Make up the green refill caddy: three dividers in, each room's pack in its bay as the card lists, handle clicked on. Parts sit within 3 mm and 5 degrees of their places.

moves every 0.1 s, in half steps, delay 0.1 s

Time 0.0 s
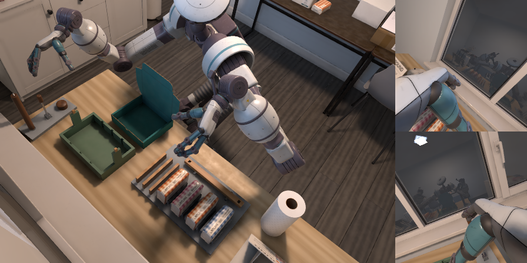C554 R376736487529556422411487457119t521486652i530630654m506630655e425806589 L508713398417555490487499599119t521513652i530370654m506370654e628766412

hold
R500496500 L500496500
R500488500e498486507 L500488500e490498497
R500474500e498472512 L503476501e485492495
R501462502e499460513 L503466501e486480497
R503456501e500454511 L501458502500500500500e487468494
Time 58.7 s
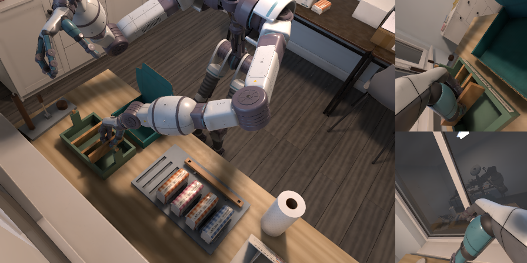C554 R428661421556556439433487427119t521486652i530630654m506630655e430731536 L437785431474590465574495432008t521455652i533427655m509427654e567685408

L506516494509500511500
hold
hold
L500500500501500502500
L500500500
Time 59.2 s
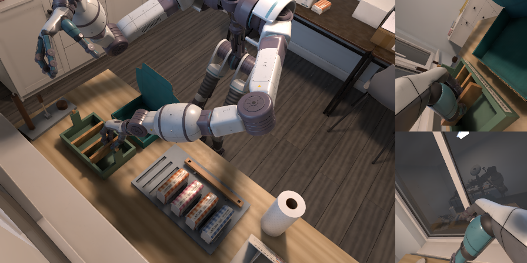C554 R428661421556556439433487427119t521486652i530630654m506630655e430731536 L438788430468590470574504432008t521455652i533427655m509427654e573690407

hold
hold
hold
L502510499503500505500
L503520498506500510500
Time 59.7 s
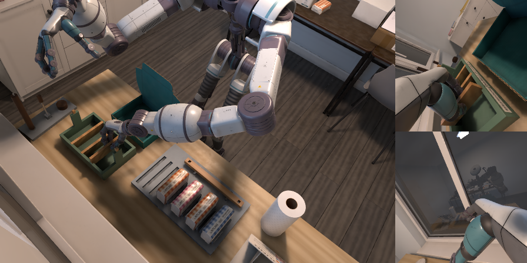C554 R428661421556556439433487427119t521486652i530630654m506630655e430731536 L438788430466589471574506432008t521455652i533428655m509427653e574691407

L503528498506500510500
L502528499t501489497
L500526500
L498524501
L498516501
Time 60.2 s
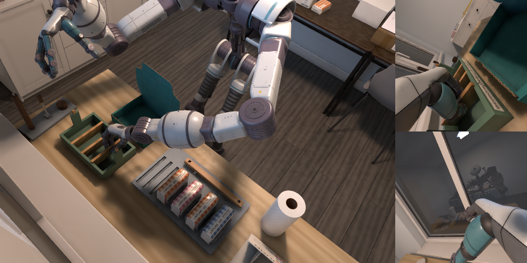C554 R428661421556556439433487427119t521486652i530630654m506630655e430731536 L439795430462588473573511433008t521455652i533427655m509427654e576697407

L500510500t500492498i500504499m500504498
Lt500497499i500501499m500501499
Lt500501500i500499500m500499500
hold
Lt500501500i500499500m500499500
L500502500t500501500i500499500m500499500
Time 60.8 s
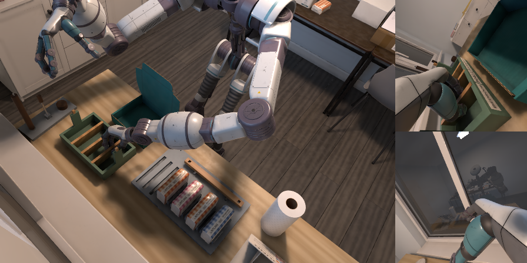C554 R428661421556556439433487427119t521486652i530630654m506630655e430731536 L439796430462588473573511433011t521457653i533426655m509426654e575698407

Lt500503500i500497500m500497500
hold
Li500497500
Lt500502500i500498500
L500496500t501502501m500499501
L500482500t501502501e499482498
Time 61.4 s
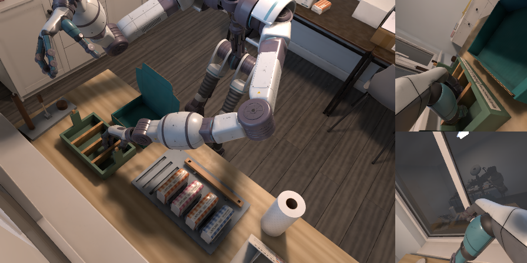C554 R428661421556556439433487427119t521486652i530630654m506630655e430731536 L439797430462588473573511433017t521460653i533422655m509423654e575699407

L500468500
L500460500t500501500
L501466502
L500476500
hold
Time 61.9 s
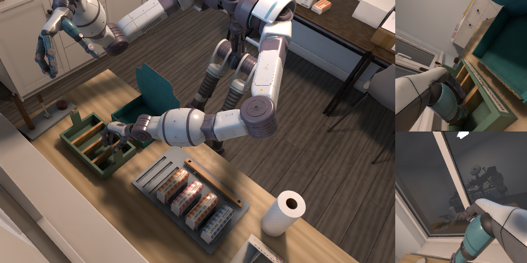C554 R428661421556556439433487427119t521486652i530630654m506630655e430731536 L439789430462588473573511433020t521462653i533422655m509422655e577693406

hold
hold
hold
L500476500t500501500i500498500m500498500
L500450500t500505500i500495500m500495500e506468494
L499418498t500508500i500492500m500492500e510450492
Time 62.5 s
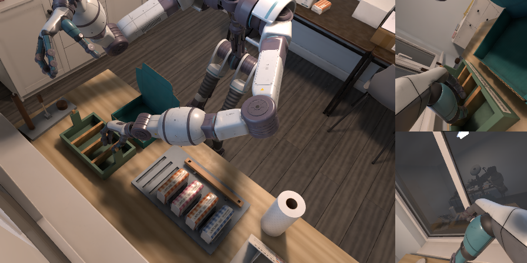C554 R428661421556556439433487427119t521486652i530630654m506630655e430731536 L439787430462588473573511433021t521463653i533421655m509421655e577693406

L502404499t500511500i500490500m500490500e517446493
L513394490t500511500i500489500m500489500e532444491
L532402480t500510500i500490500m500490500e550452491
L561436461502500499500e576474488
L583468447503500498500e596494488
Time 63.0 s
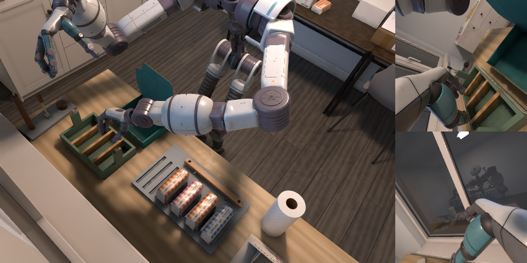C554 R428661421556556439433487427119t521486652i530630654m506630655e430731536 L441763428462588472573511433049t521477653i533407655m509407655e584679404

L597500439504498495500e603516491
L597510437e603522495
L598518438503498498500e601526501
L597518439503500498500e599526505
L595516440505500497500e594524509
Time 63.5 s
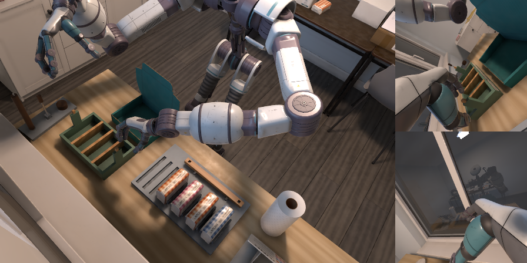C554 R428661421556556439433487427119t521486652i530630654m506630655e430731536 L465761413463589474574511434055t521480653i533404655m509404655e610682402

L598518441e587522513
L597518439503498496500
L597516439503498496500
L595518440504498495500e578516521
L597516439e574512523
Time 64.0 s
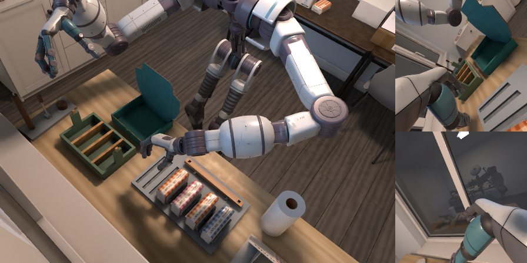C554 R428661421556556439433487427119t521486652i530630654m506630655e430731536 L491765398465591476575511435055t521480653i533404655m509404655e634688406

L594516438503498498500e567506522
L597518439503498498500e563504522
L591516442503498498500
L586514445503498496500
L570514457
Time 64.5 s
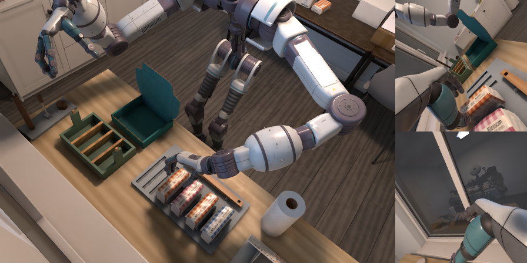C554 R428661421556556439433487427119t521486652i530630654m506630655e430731536 L516769383467592478576512436056t521480653i533404655m509404655e651690413

L549510468
L525506484
hold
hold
L500500500502500499500
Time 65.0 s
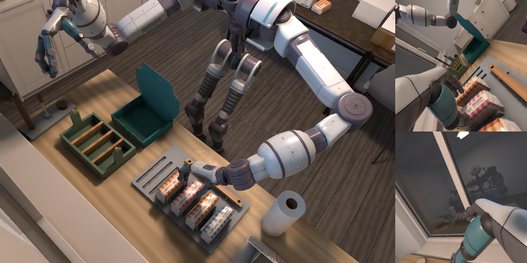C554 R428661421556556439433487427119t521486652i530630654m506630655e430731536 L527771376468592479576511436056t521480653i533404655m509404655e657691415

hold
hold
hold
hold
L500520496499498498500
L501538490e488506495
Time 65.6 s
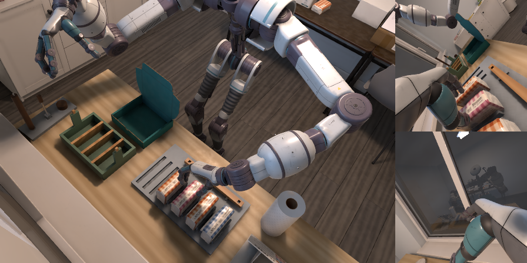C554 R428661421556556439433487427119t521486652i530630654m506630655e430731536 L527771376469593479576512437056t521480653i533404655m509404655e657691415

L498552488e483510494
L491550489500498500500
L490550494
L491542496
L495524498
